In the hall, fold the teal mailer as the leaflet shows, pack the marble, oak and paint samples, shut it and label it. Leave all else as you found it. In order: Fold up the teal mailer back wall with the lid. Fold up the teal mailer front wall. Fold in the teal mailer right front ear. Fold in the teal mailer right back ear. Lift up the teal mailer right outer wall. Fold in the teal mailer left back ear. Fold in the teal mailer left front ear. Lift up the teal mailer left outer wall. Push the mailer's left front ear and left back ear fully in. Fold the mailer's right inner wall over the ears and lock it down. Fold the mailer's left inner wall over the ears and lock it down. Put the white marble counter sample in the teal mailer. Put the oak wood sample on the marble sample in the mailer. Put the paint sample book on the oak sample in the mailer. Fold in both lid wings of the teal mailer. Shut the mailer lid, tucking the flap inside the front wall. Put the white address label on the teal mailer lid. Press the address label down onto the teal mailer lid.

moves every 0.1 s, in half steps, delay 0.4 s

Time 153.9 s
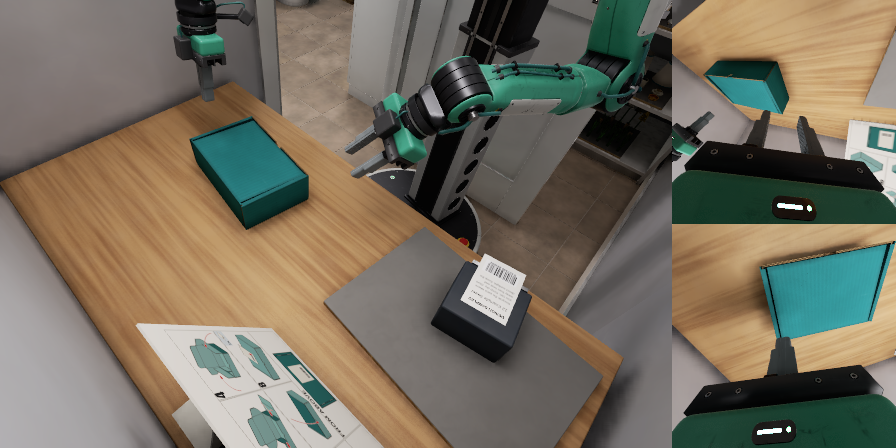C551 R441620424498598481561486422000e491578513 L514616377431572503525528407040e635591419

L564500474521456528500
L568502474521456528500e519482577
L572504473521456528500e516480571
L574504473521458528500e516480561
L576506471521458528497e515480553
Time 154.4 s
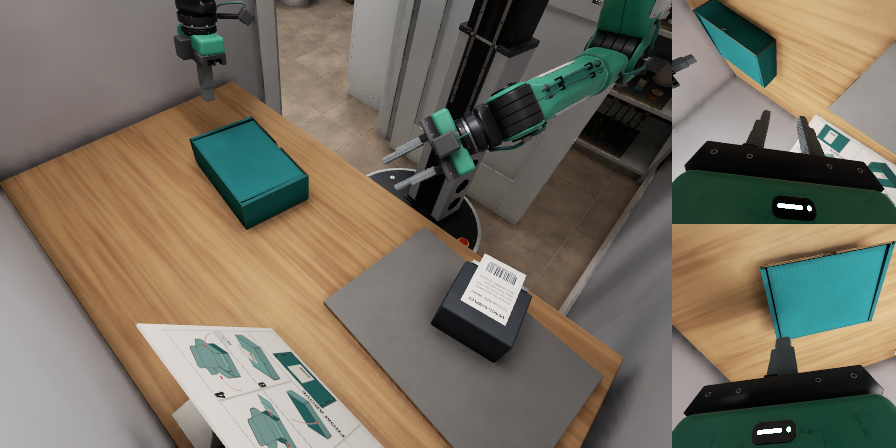C551 R441620424498598481561486422000e491578513 L533616370416552483549556433040e650587444

L578508469520456526500e510482549
L578508469520456526500e504484546
L578506471521456528500e496486547
L580506471521456528500e486488545
L578508471521458528500e476494544
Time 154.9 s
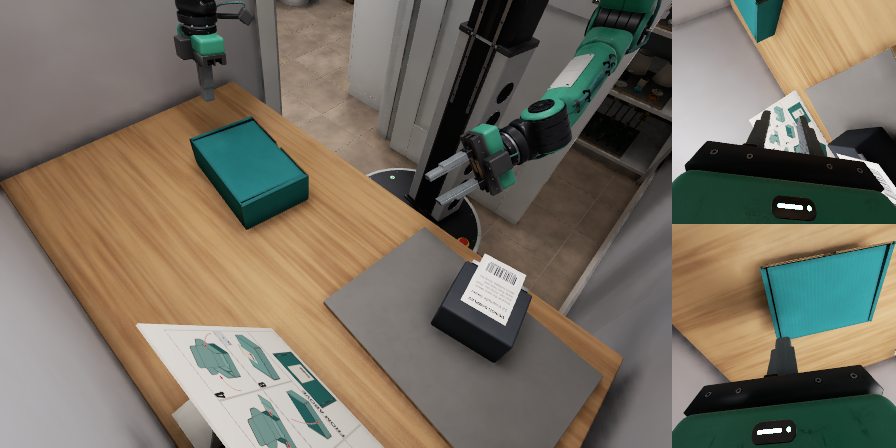C551 R441620424498598481561486422000e491578513 L551618363416537460551578464037e654583458

L572508473520460526500
L545504484513474515500e503494510
L518500494505490506500e537490483
Le549490467
Le545490468
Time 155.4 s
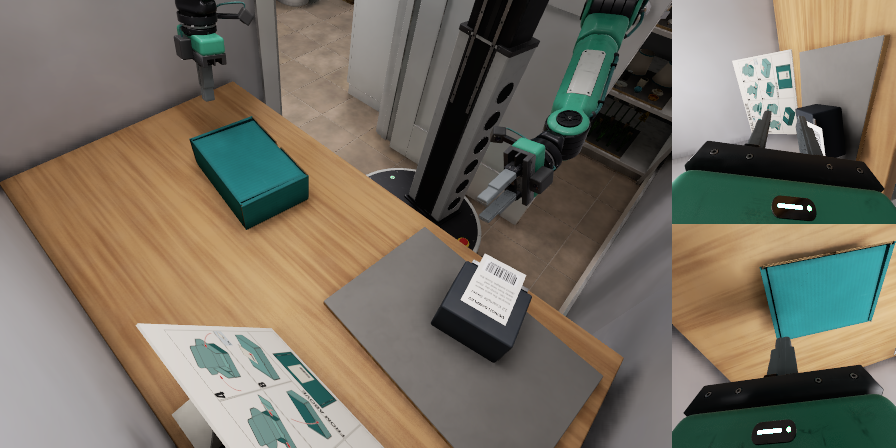C551 R441620424498598481561486422000e491578513 L572620355429527435536593499037e652579470

L510500497502494504497e525494484
L535508487509480513500
L550518479514472517500
L540532478511476515500
L522544478507484509500
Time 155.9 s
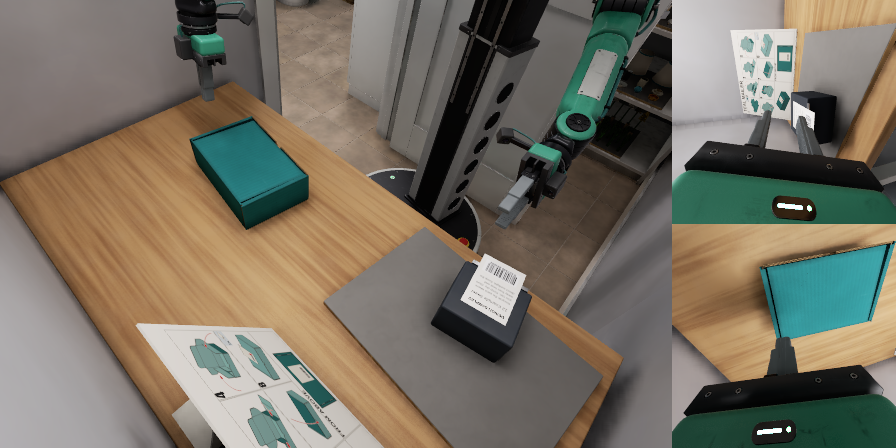C551 R441620424498598481561486422000e491578513 L578621352435526429529595508037e660576467

L506560481505492506500e433528496
L497556486e455522486
L495532494e477512490
Le496502496
hold
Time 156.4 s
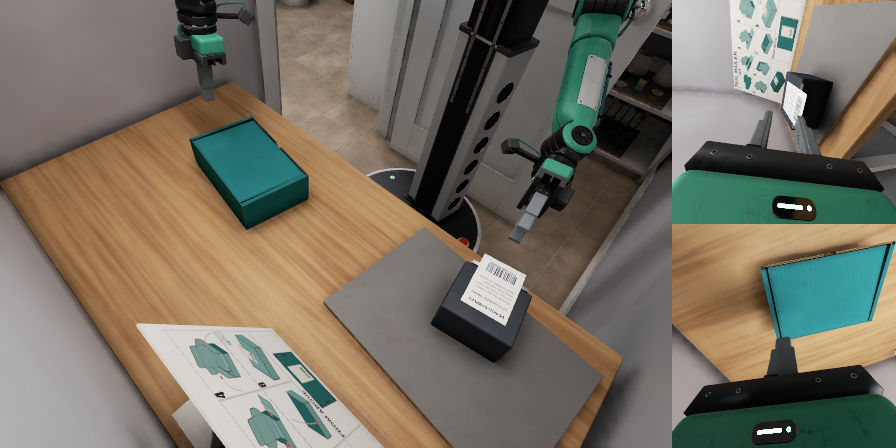C551 R441620424498598481561486422000e491578513 L586629347446526420515597521034e644581472

hold
hold
L491502485500500500494
L479504468500500500488
L474506460
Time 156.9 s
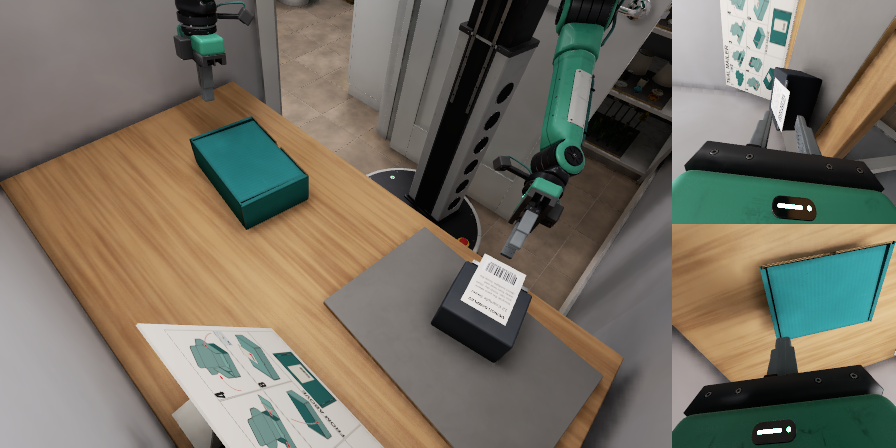C551 R441620424498598481561486422000e491578513 L585635346446526420514597522034e641583470

L477506464
L486502477
hold
hold
L502498504498500500478
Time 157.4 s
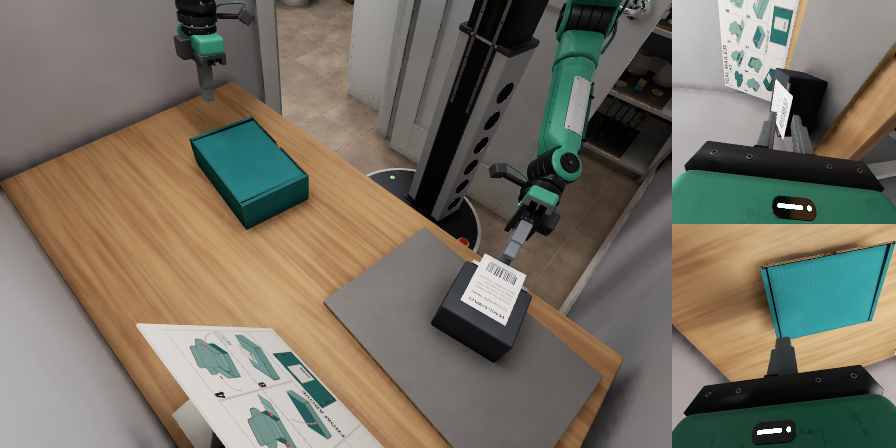C551 R441620424498598481561486422000e491578513 L581636340446526420514597522022e640585465

hold
L500498502500500500500
hold
hold
L502504502
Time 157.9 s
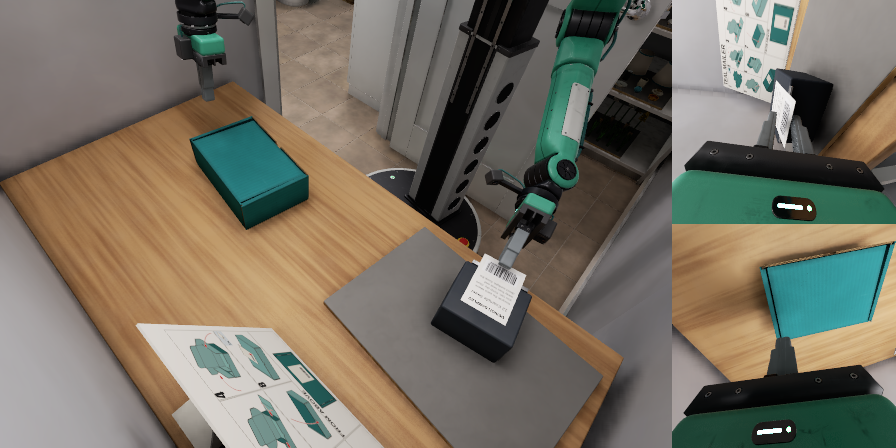C551 R441620424498598481561486422000e491578513 L580637337446526420514597521008e639587462

hold
hold
L507500509e518496500
L514496519
L521486530
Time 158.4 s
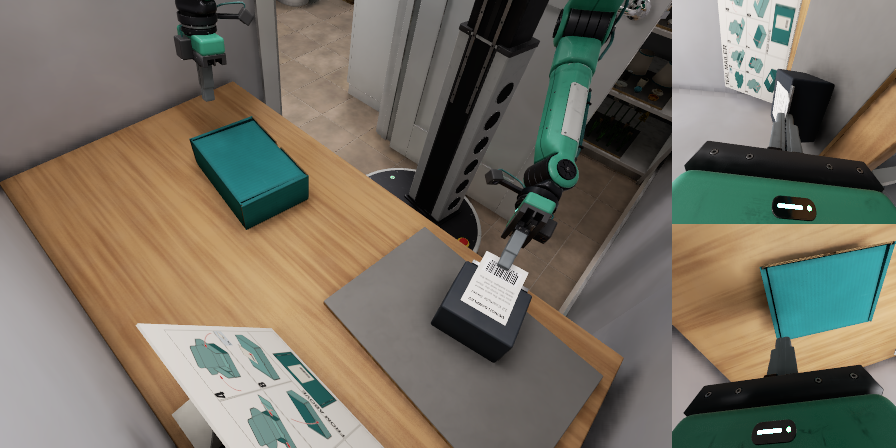C551 R441620424498598481561486422000e491578513 L579636337446525420514597521000e639586462

L521474532
L519458530
L512446525
L492442523500502500500
L466446525
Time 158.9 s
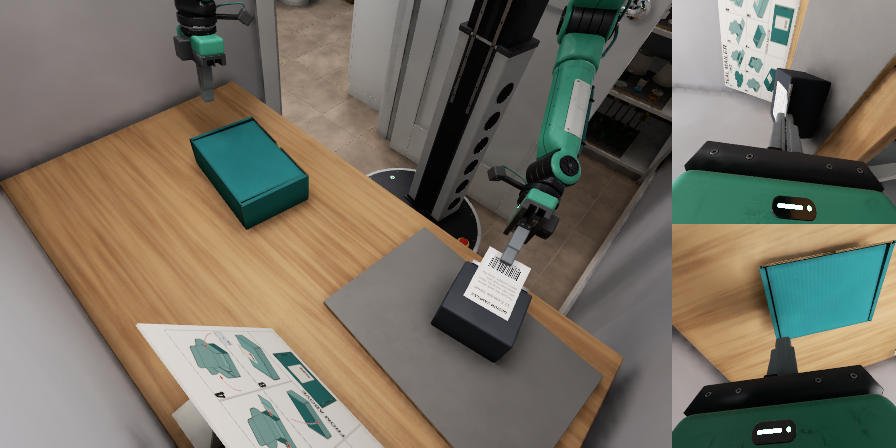C551 R441620424498598481561486422000e491578513 L582634341446526420514597521000e644584466

L437462538500506500500
L414480550500508500500
L401494557500508500500e472514503
L395498562498508502500e451518516
L393500566500508502500e451518514
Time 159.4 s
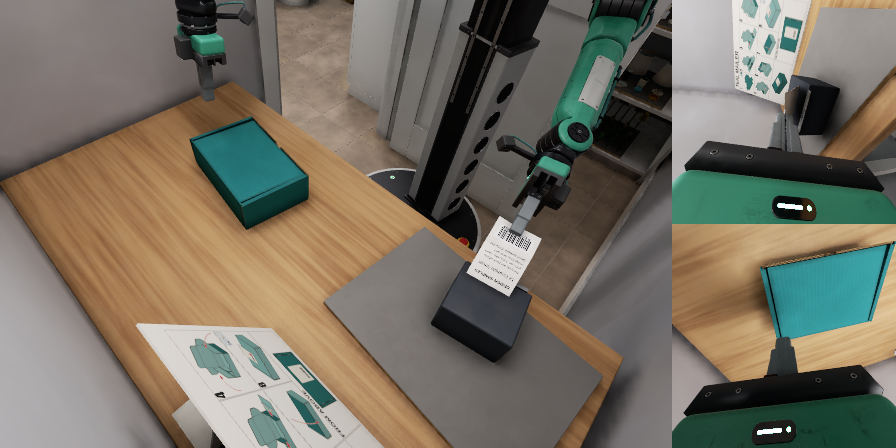C551 R441620424498598481561486422000e491578513 L581622347445526420515597522000e658578466

L395498566500508500500e451518510
L395500564500510500500e447518509
L395500562500510500500e443516511
L395502562500510500500e444516505
R498500496498500498500 L395502564500508500500e453518490
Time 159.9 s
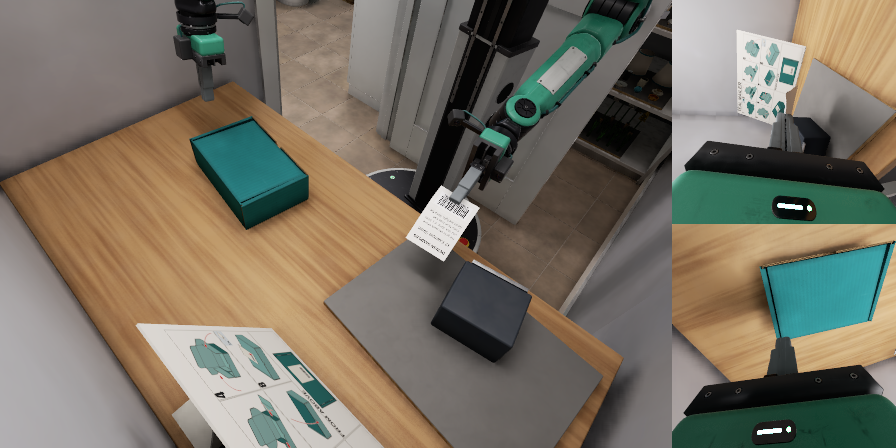C551 R440620424498598481561486422000e491578513 L552620363440526425516597520000e649581467

R474510474491498489500 L397502565500508500500e463520469
R452520452486498481500 L395500564500510500500e455520472
R462514461489498485500 L395502562500510500500e451522464
R486504483 L395502562502508500500e443520469
L397500563500508500500e442520459
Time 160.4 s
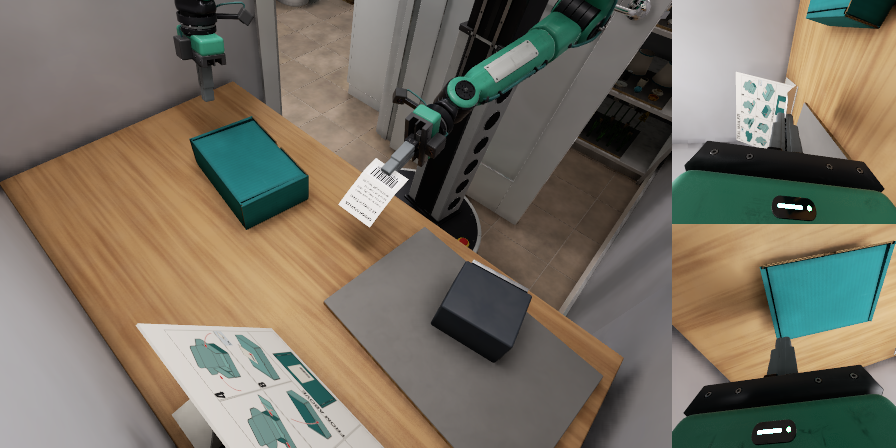C551 R440620423499598479561484422000e490576511 L523620379434526429518597519000e635586467

L397498565500510500500e434518458
L397500563500510500500e429516452
L395502562502510500500e423512451
L399504559502508500500e419508451
L407508557500508500500e419502451
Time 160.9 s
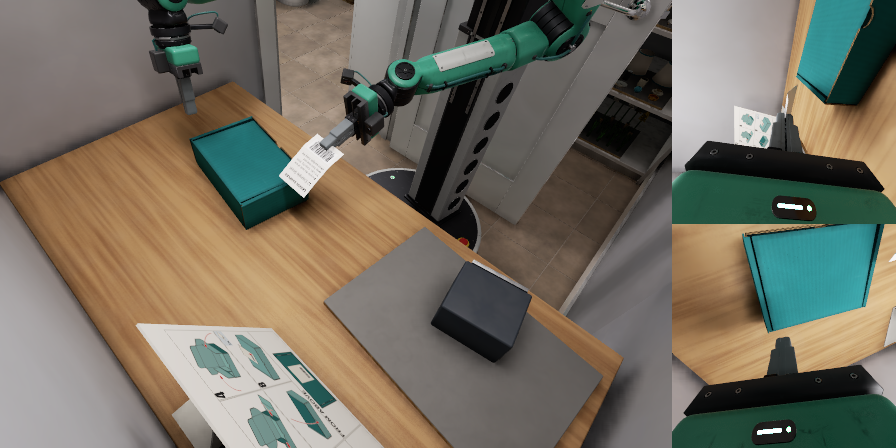C551 R433623417508596473560474424000e486572505 L494621396429526435519597517000e621591458

L428520549500508500500e430498454
L453532536e446498453
L482544522e467498463
L503550510
L512548505
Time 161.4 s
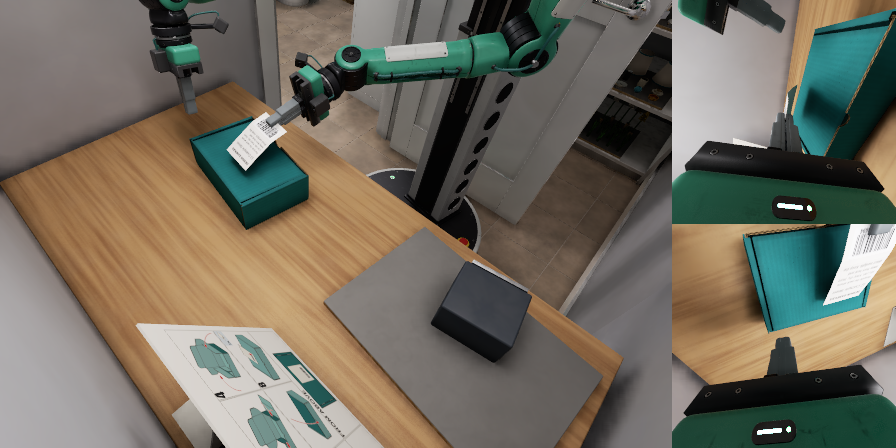C551 R433623417508596473560474424000e486572505 L468622411424525440520597515000e601592445

L512540505
L506522503
L504506502
hold
hold
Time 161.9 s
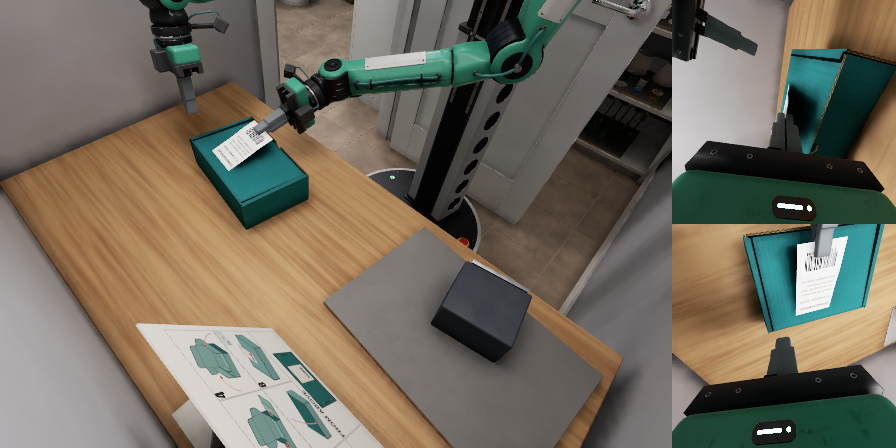C551 R433623417508596473560474424000e486572505 L464634416423526441520597516000e596592440

L502498500
hold
hold
hold
hold
R529522465 L500496498500502500500
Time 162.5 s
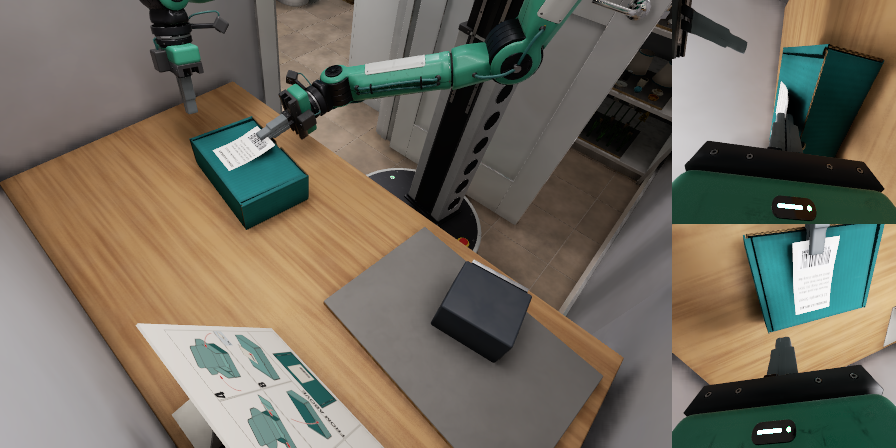C551 R433623417508596473560474424000e486572505 L465636416423526441521597516000e596592440

R554544433 L500496496500504500500
R563554422 L500498496
R552552433500502500500
R534548459
R518540480 L502498502
R507530493
R504522498 L502498502500500500510
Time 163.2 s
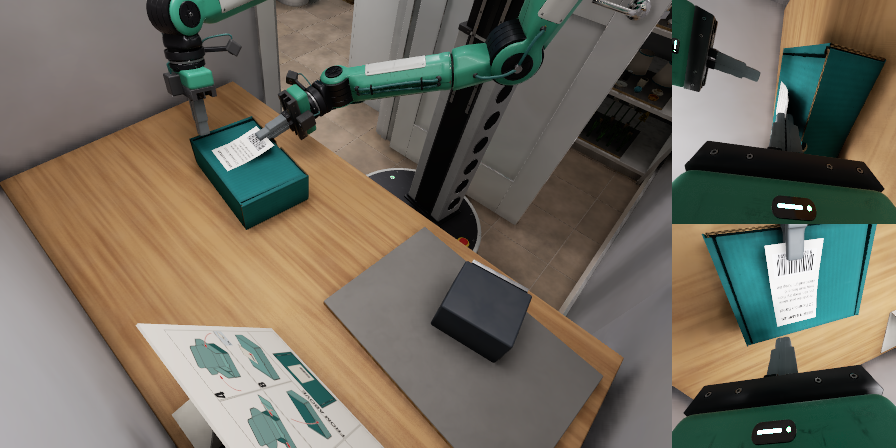C551 R441631406508596473560474424000e491572497 L464636416422526443521597515000e596592439

R502512502 L502496500500500500508
L502494502500500500511
L502494502
L504494504
L524494516
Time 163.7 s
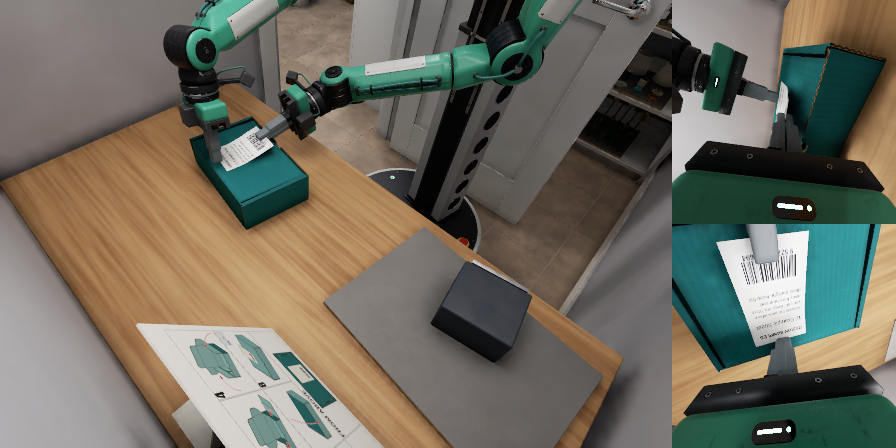C551 R446640400508596473559474424000e493570490 L464636416422526443521597515001e596592439

L543496530
L547506534
L537518527500500502488
L521532512
L510542503500498500500
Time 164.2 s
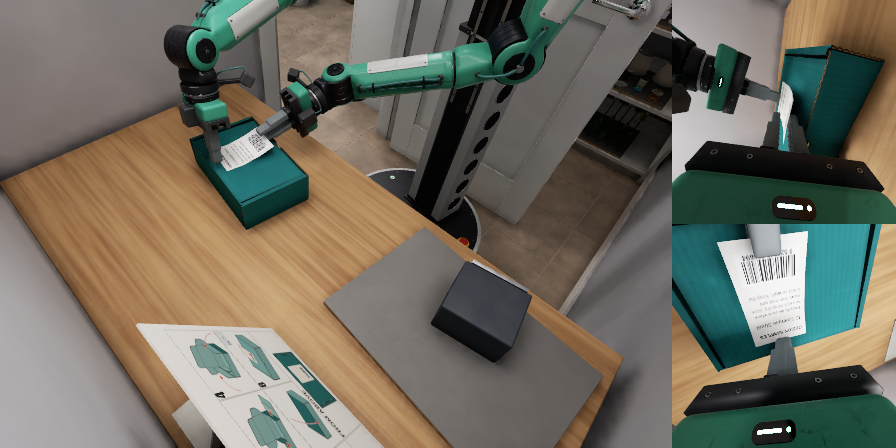C551 R446640400508596473559474424000e493570490 L468635418422526443521596515012e601593441

L497538494
L491526491
L493512493e483498486
L498502498
hold
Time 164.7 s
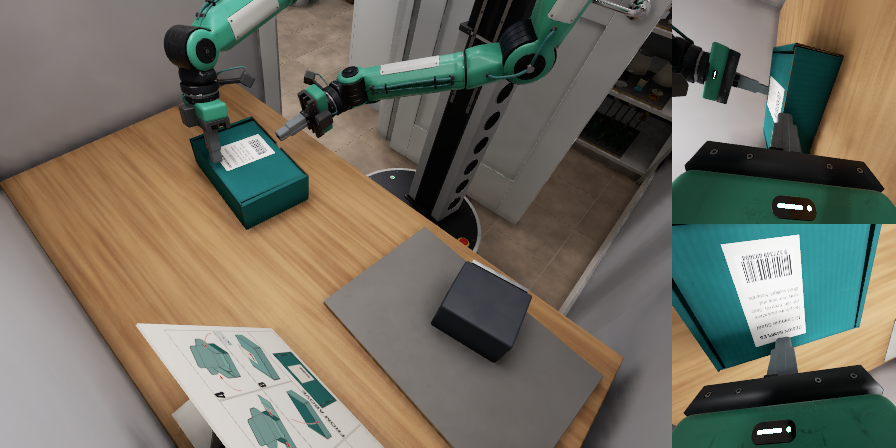C551 R446640400508596473559474424000e493570490 L474642423423526442521597516000e602593441

hold
hold
hold
L500500500
hold
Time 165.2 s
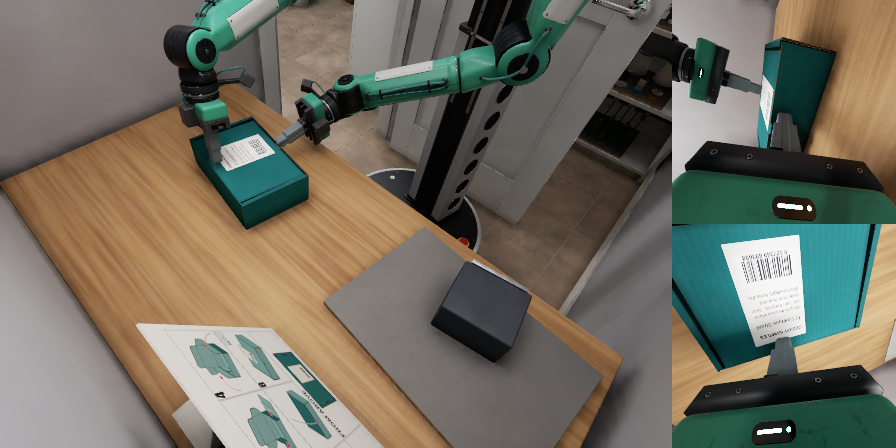C551 R446640400508596473559474424000e493570490 L473645422423526442521597516000e600593440

L500500500
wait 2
R504510504
R513510511
R524510518
R532510525
R539512529
R537512529
R537510527
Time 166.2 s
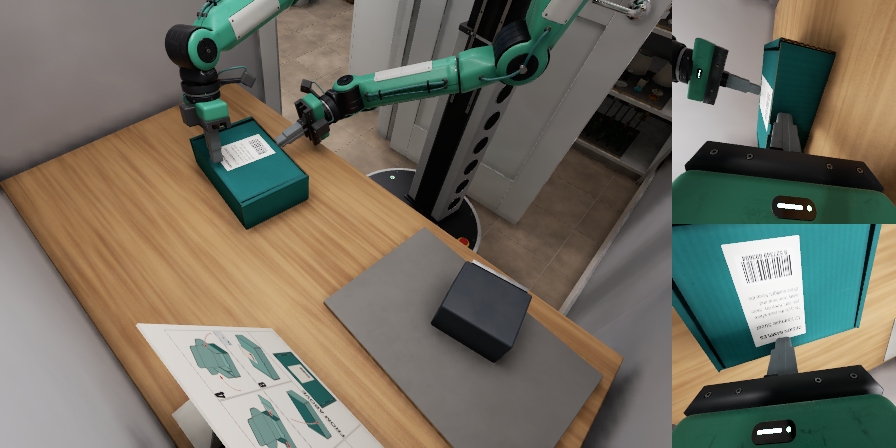C551 R447640401507596472559474424000e494572492 L473645422423526442521597516000e600593440

R534510525
R534512525
R534512525 L498498498
R537510527
R537512527
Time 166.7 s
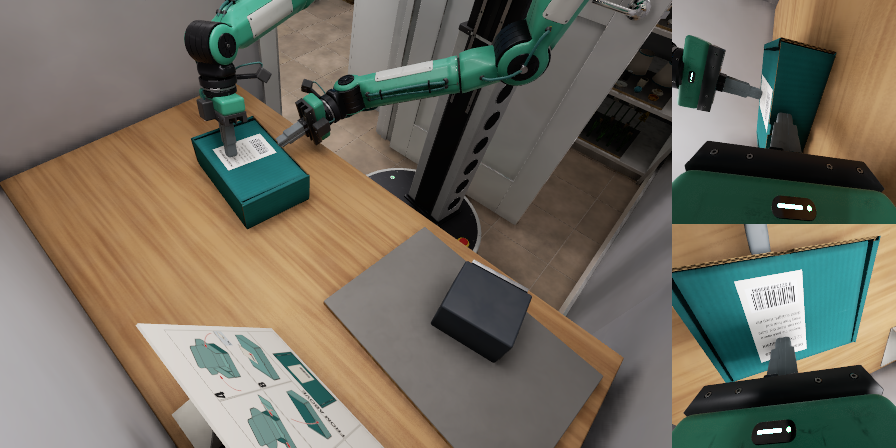C551 R454640406507596472559474424000e499578500 L473645422423526442521597516000e600593440

R535510527
R535510527
R534512525
R534512525
R534510525
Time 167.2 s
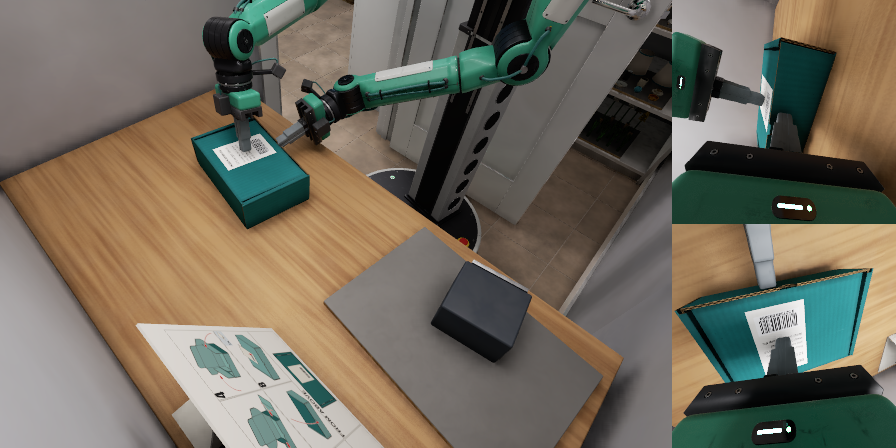C551 R460640410507596472559474424000e503582505 L473645422423526442521597516000e600593440

R528510520
hold
hold
hold
R505478508
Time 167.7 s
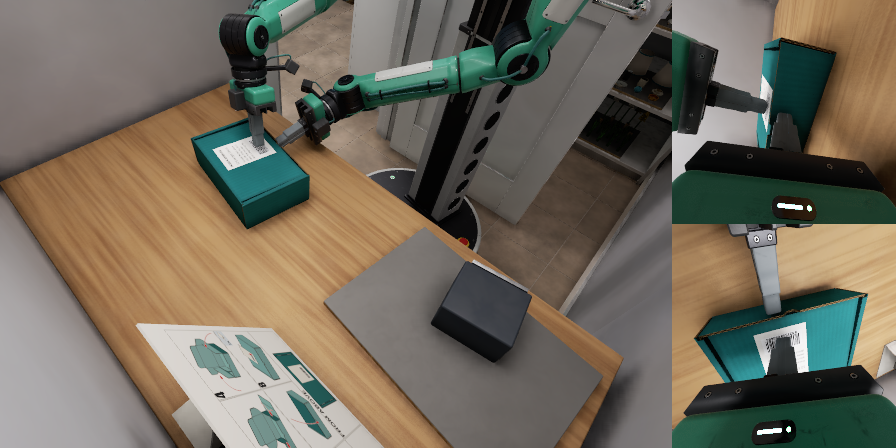C551 R466641415507596472559473424000e508585512 L473645422423526442521597516000e600593440

R499450512502500500518 L502496500
R482430520500500504500 L517484509
R467428531501500506540 L536468517500500500524
R450428545501502510526 L541444512
R439430554501502512532 L536424501500500500540
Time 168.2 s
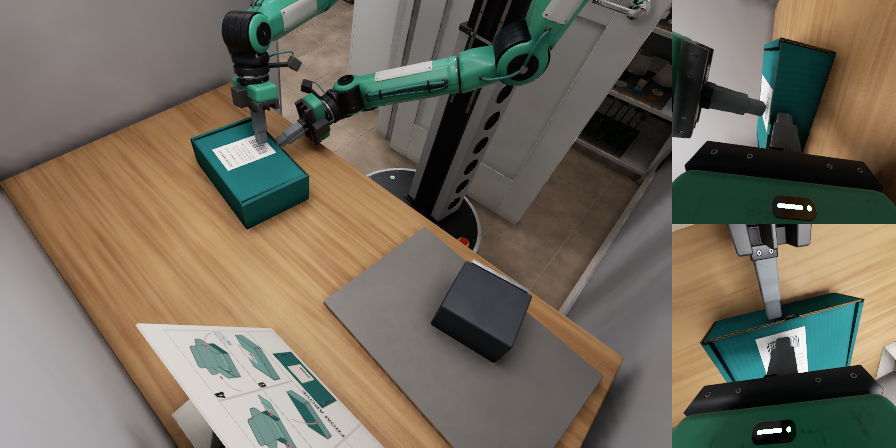C551 R467636417507596473559474424000e508586513 L473645422423526442521597516000e600593440

R431432556499502512500 L529412489498500500524e553500513
R434436552499502512500 L527406484498500502529e547500510
R459460534501500508500 L528402481e543498510
L529408483e535496511
L519442488
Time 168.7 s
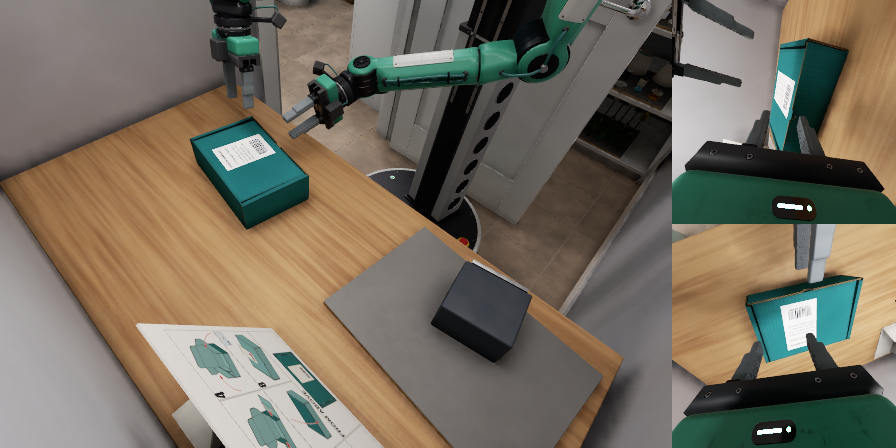C551 R453618428498596473560479423070e500584522 L481629423423527442521596516047e615593445

R504498500 L507478493
R502498500
hold
L502500502500500500500
hold
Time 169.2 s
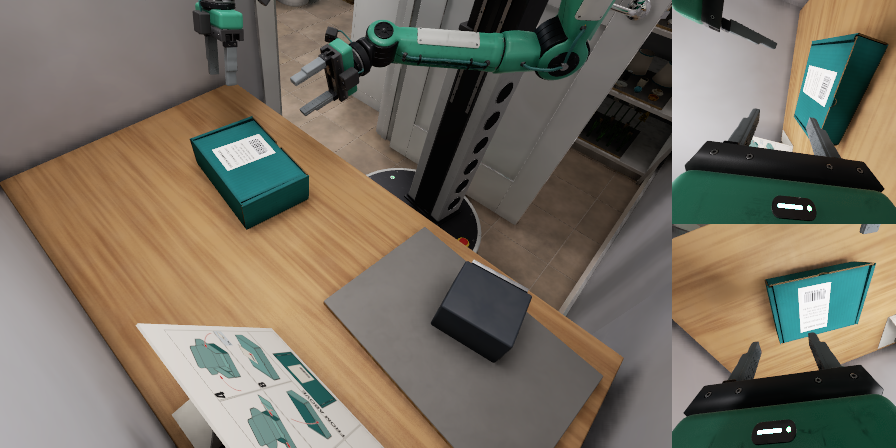C551 R447613433495596473561481423070e497583524 L486612420423526442521597516070e622593447

hold
hold
hold
hold
L502498500
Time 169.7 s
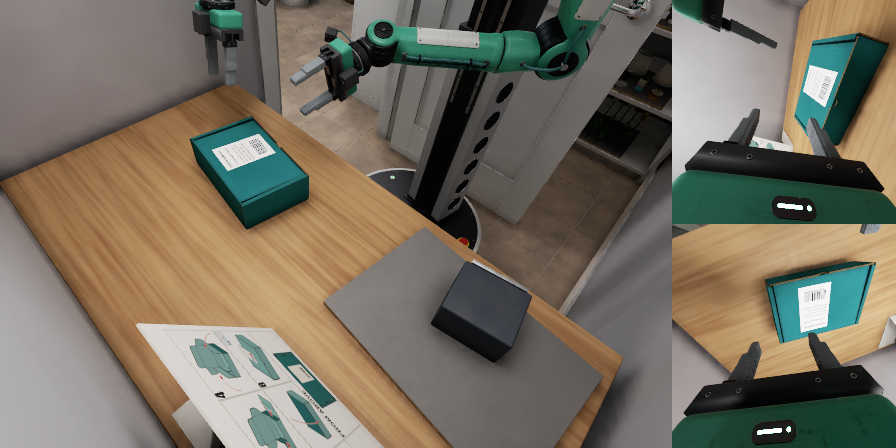C551 R447613433495596473561481423070e497583524 L486612420423526442521597516070e622593447

hold
hold
hold
hold
hold
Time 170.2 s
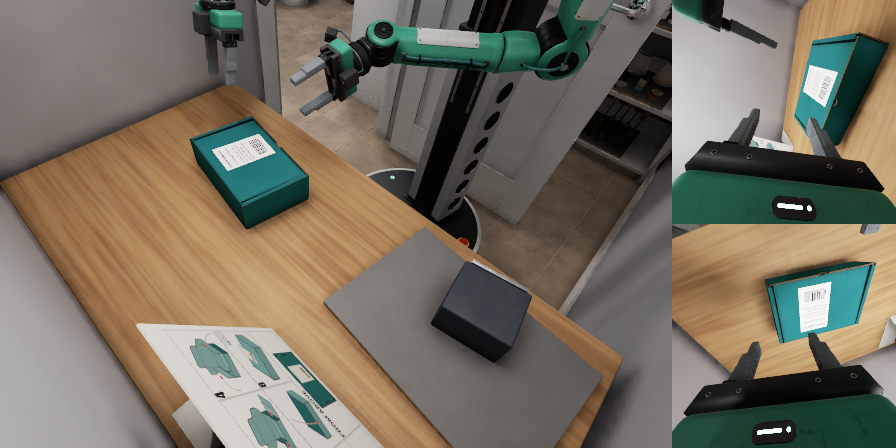C551 R447613433495596473561481423070e497583524 L486612420423526442521597516070e622593447

hold
hold
hold
hold
hold
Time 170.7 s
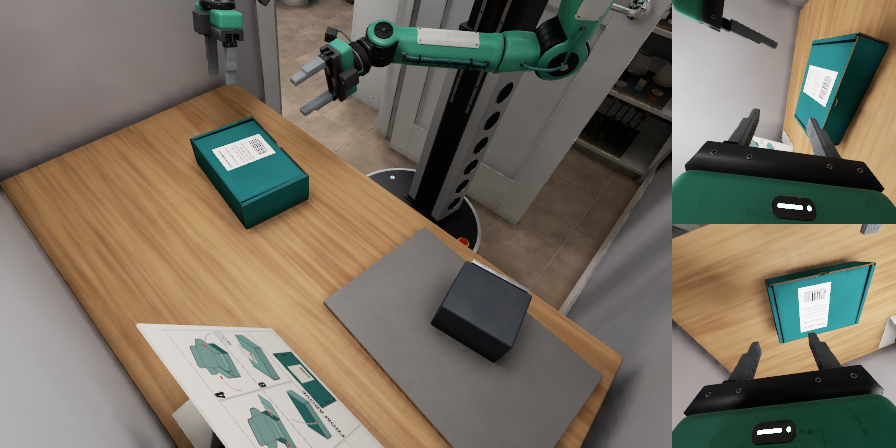C551 R447613433495596473561481423070e497583524 L486612420423526442521597516070e622593447

done
